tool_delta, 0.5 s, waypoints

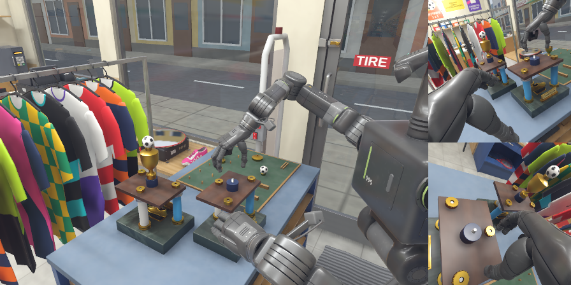R 58 463 856, -1 100 1, -96 -1 -28, 70, tips 15 4 125, 24 89 126, 7 90 126, -10 41 64, -22 39 57. L 72 468 519, 8 82 56, 66 38 -65, 96, tips 15 12 123, 21 -106 124, 4 -106 125, -13 -107 122, -28 -104 102. Base. Camera 1606, 0 40 91, 100 0 0

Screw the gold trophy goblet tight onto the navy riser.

R313451548500500502501t500499500i500500500m500500500r500499501l500500502 L501499501500500500500 B500500500
